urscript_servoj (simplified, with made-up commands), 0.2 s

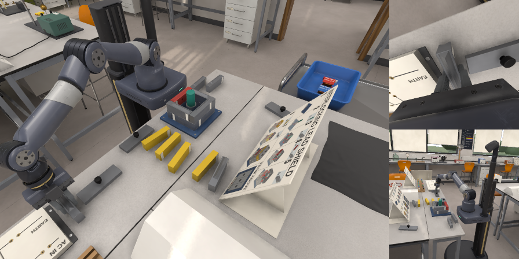R joints 71 72 31 12 73 106, 324 -623 22, 22 0 -98, 1 100 1, 25. Torso joints 559. Base. Camera 820 -595 644, -44 54 -72, 79 61 -3
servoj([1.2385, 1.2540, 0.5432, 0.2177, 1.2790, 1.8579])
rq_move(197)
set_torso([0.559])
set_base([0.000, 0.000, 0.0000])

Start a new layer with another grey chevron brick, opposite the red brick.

servoj([1.2276, 1.2094, 0.5695, 0.2171, 1.3010, 1.8471])
rq_move(255)
set_base([0.000, 0.000, -0.0001])
